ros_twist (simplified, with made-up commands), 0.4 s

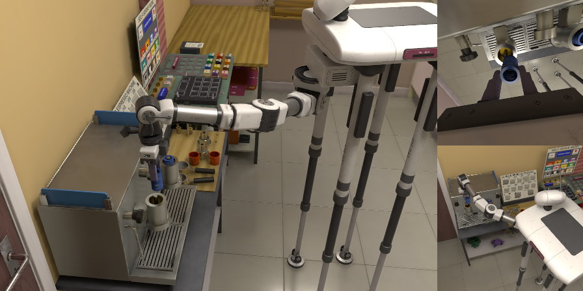R 826 308 384, -1 -1 -100, -25 -97 2, 34. Base. Camera 782 1364 1211, -12 -81 -57, -99 15 0

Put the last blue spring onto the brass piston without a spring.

twist: {linear: {x: 0.011, y: 0.014, z: -0.035}, angular: {x: 0.00, y: 0.00, z: 0.00}}
gripper: {position: 0.024}
cmd_vel: {linear: {x: 0.000, y: 0.000}, angular: {z: 0.000}}
